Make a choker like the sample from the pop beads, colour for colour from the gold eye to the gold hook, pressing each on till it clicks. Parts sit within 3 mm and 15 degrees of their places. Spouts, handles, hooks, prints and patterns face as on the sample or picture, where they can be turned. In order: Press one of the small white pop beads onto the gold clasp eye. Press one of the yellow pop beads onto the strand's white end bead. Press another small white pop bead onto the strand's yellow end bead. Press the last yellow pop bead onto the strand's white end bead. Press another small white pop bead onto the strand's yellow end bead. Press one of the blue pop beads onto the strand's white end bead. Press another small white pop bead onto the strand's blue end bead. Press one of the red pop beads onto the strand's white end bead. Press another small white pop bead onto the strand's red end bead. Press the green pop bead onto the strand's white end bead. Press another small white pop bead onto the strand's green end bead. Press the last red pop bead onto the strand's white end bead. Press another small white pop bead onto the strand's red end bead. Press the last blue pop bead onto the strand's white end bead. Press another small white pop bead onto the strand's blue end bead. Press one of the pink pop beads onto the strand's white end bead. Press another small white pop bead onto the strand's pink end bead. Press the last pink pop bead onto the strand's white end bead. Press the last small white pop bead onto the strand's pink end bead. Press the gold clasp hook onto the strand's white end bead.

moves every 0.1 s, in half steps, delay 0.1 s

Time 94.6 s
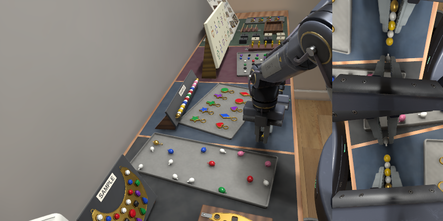C532 R565649429473582449412500547015e641562491 L557646415500600500588500453012e562540352

L504514504
hold
L500500498
hold
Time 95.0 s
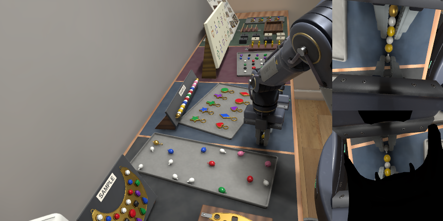C532 R565649429473582449412500547015e641562491 L558650416500600500588500452012e561541356

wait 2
L502500502
L504500504
L506500504
L506500504
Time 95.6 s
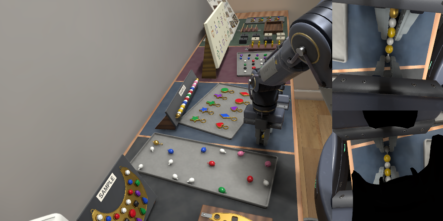C532 R565649429473582449412500547015e641562491 L558650417500600500588500452012e561541357

L506500506
L505498508
R498500496 L507498511
R497500490 L507498513
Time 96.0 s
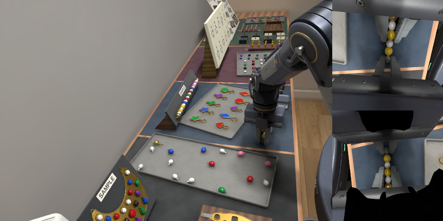C532 R565649429473582450412500547015e641562491 L559650419500600500588500452012e561542358

R495500488 L507500513
R491500483 L509500515
R489500479 L511500519
R488500475 L512500523
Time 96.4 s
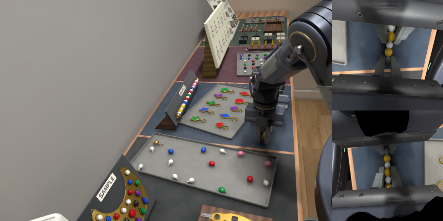C532 R565649429474583451412500547015e640561490 L559650419499600497588499453012e561542359

hold
hold
hold
R493500483 L509498515
R497500490 L507498509
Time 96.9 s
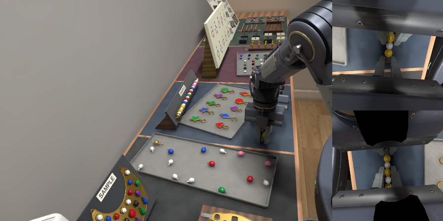C532 R565649429474584452412500548015e640560490 L559650419499600496588499453012e561542360

R500500494 L504498504
R502500498 L502498500506500498500
L500498498
hold
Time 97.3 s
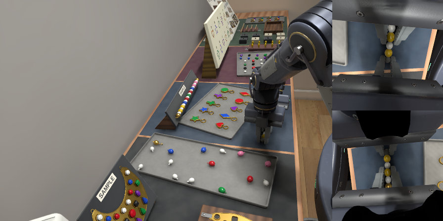C532 R565649429473582450412500547015e641562491 L559650419500600499588500452012e561542359

hold
hold
R502500498500500500510 L500498498500500500511
R502500498500500500508
hold
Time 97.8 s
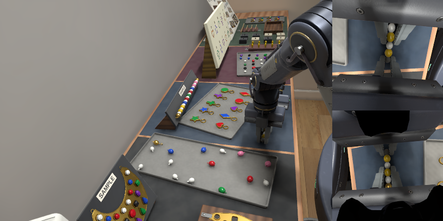C532 R565649429473582450412500547015e641562491 L559650419500600500588500453012e561542359

hold
hold
L500490496
L499478492
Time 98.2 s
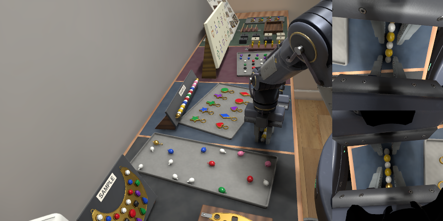C532 R565649429473582450412500547025e641562491 L559650419500600500588500453023e561542358

R498498494 L495466488
R495498488 L487458483
R489500479 L469466484
R486500471 L451478486500502500500
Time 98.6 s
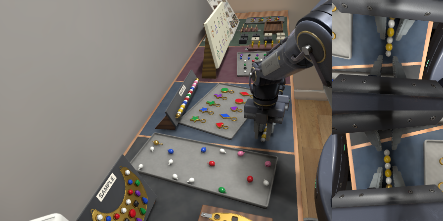C532 R565649429473582450412500547023e640562491 L558644417500600500588500452023e563540353

R484500469 L426492491
R486498473 L408496493500504500500
R491498481 L398500495500504500500
R495500488 L392500494500506502500
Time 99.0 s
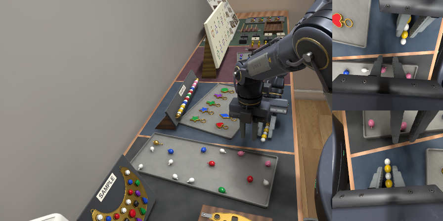C532 R562649423473582450412500547023e634561489 L544641415500600500587500451023e559541350

L394500494
R500498498 L396502495500504502500
L406502495500504500500e467524518
L420504496500504500500
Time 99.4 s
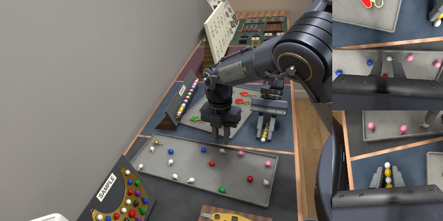C532 R561649422473582450412500547023e633561488 L522642414500600500586500448023e552546351

L446502498
L470500498
L490498499
hold
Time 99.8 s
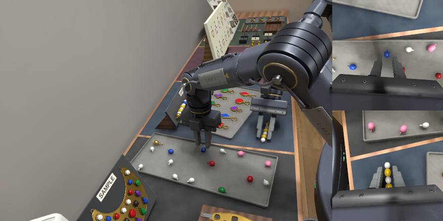C532 R561649422473582450412500547023e633561488 L510642413500600500585499447023e547549354

hold
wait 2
L502506498
L502516498
L502526498
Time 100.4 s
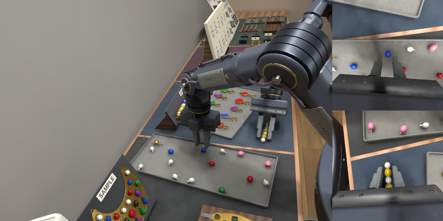C532 R561649422473582450412500547023e633561488 L509643413500600500585500447023e547549354

R502500500 L500530500
L500526498
L502516498
L502506498
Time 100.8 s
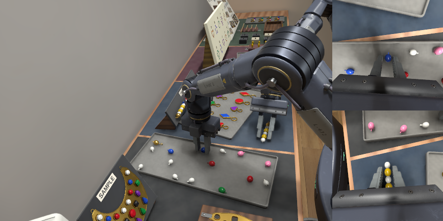C532 R561649422473582450412500547023e633561489 L509648413500600500585500447023e545551355

hold
hold
R500498500500500500477 L502498498500502500477
hold
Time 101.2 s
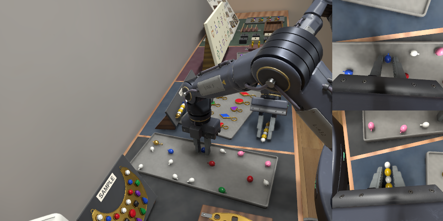C532 R561649422473582450412500547023e633561489 L509649413500600500585500447023e545551355

hold
hold
hold
hold
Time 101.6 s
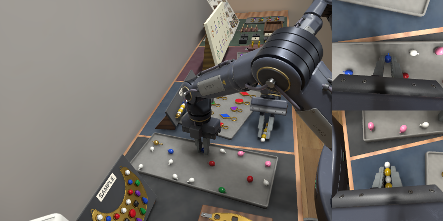C532 R561649422473582450412500547015e633561489 L509649413500600500584500446015e545551355

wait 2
R504500502 L500490500
R506500504 L502480500
R509500511 L504468500
R513500517 L512462499
R515500521e523510512 L534468500500498500500
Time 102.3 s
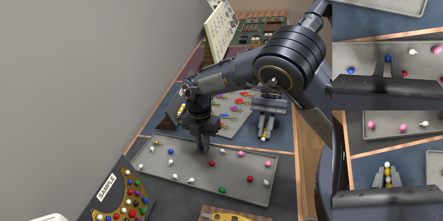C532 R561649423473582450412500547015e634561489 L510646413500600500584500446015e546550355

R515500521 L562480502500496500500
R515500519 L592490505502496500500
R513500517 L612496504502496498500
R509500511 L624500505502494498500
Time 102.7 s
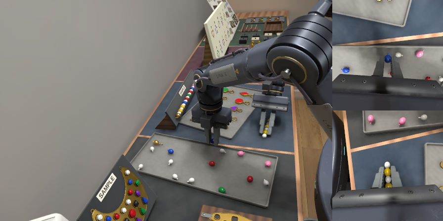C532 R564649428473582449412500547015e639562491 L520641414500600500585500448015e552546352

R506500506 L626500507
L620500507500496498500
L612504506500496498500
L588514508500496498500
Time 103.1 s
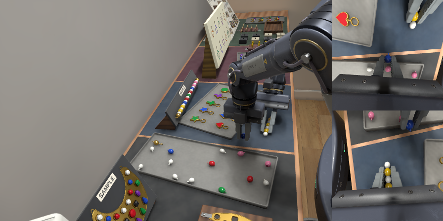C532 R565649429473582449412500547015e641563491 L545642416500600501587500451015e560541351

L561526510
L535536513
L519536513502500500500
L507526511
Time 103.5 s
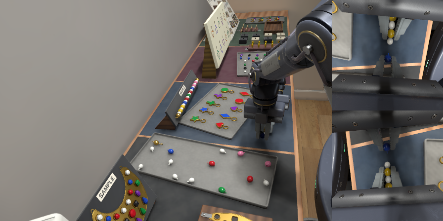C532 R565649429473582450412500547015e641563491 L559646418501600501588500452015e563541355

L504514504
hold
hold
hold
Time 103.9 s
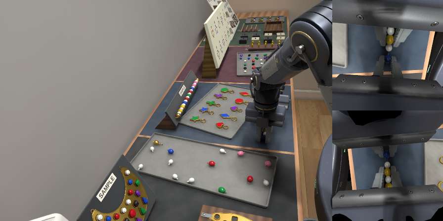C532 R565649429473582450412500547015e641563491 L560650420501600501588500452015e562542359

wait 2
L502498500
L504498502
L506500504
L506500506
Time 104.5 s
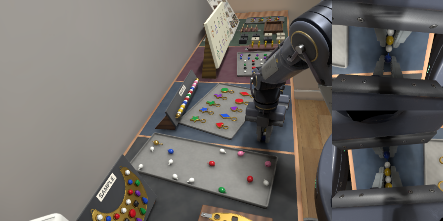C532 R565649429473582450412500547015e641563491 L560650421501600502588500452015e562542359

L506500506
L506498506
R498500494 L505498508
R497500490 L507498509
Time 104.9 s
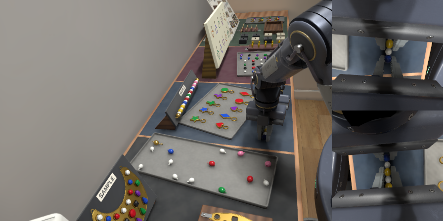C532 R565649429473582450412500547015e641563491 L561650422501600501588500452015e562542360

R493500485 L507498513
R491500481 L511498517
R489500479 L513498521
R488500475 L514498525506500498500
